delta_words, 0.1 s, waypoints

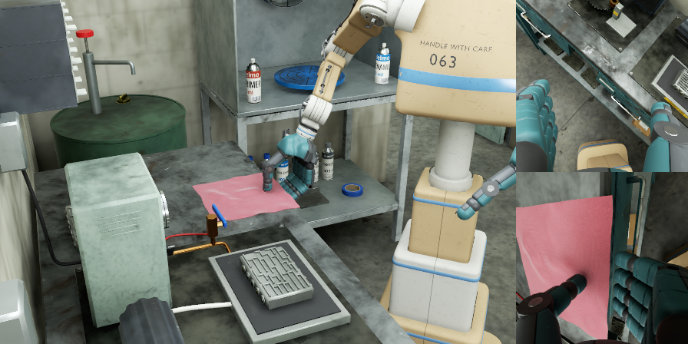R 49 832 1601, -44 88 -17, 83 47 31, 44, tips 0 -39 180, 43 31 183, 14 31 183, -14 31 183, -43 31 183. L 480 589 948, -41 82 -40, -87 -21 45, 156, tips 0 97 180, 43 -93 183, 14 -93 183, -14 -93 183, -43 -93 183. Camera 837, -1 44 90, 100 2 0

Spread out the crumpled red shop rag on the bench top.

R right 7 down 3 away 2 tipleft 1 close 6t500499500i500493501m500493501r500493501l500493501 L left 1
